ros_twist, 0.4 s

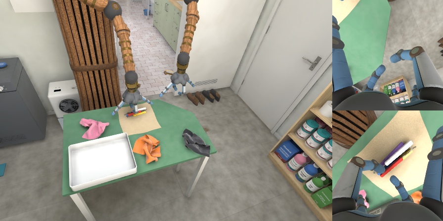R 429 204 890, 1 1 -100, 99 12 1, 27, tips 0 -24 162, 144 0 159, 0 23 163, -143 0 160. L 405 549 969, 0 0 -100, -98 -17 0, 26, tips 0 23 163, 146 0 158, 0 -23 163, -146 0 158. Base. Camera 1378 15 1860, -64 30 -70, 34 94 9

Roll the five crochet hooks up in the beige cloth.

right_twist: {linear: {x: -0.025, y: -0.071, z: 0.060}, angular: {x: -0.01, y: 0.01, z: 0.06}}
right_gripper: {position: 0.027}
right_thumb: {thumb_x: 0.000, thumb_y: 0.000, thumb_z: 0.000}
right_index: {index_x: 0.000, index_y: 0.000, index_z: 0.000}
right_middle: {middle_x: 0.000, middle_y: 0.000, middle_z: 0.000}
right_ring: {ring_x: 0.000, ring_y: 0.000, ring_z: 0.000}
left_twist: {linear: {x: 0.000, y: 0.000, z: 0.000}, angular: {x: 0.00, y: 0.00, z: 0.00}}
left_gripper: {position: 0.026}
left_thumb: {thumb_x: 0.000, thumb_y: 0.000, thumb_z: 0.000}
left_index: {index_x: 0.000, index_y: 0.000, index_z: 0.000}
left_middle: {middle_x: 0.000, middle_y: 0.000, middle_z: 0.000}
left_ring: {ring_x: 0.000, ring_y: 0.000, ring_z: 0.000}
cmd_vel: {linear: {x: 0.000, y: 0.000}, angular: {z: 0.000}}
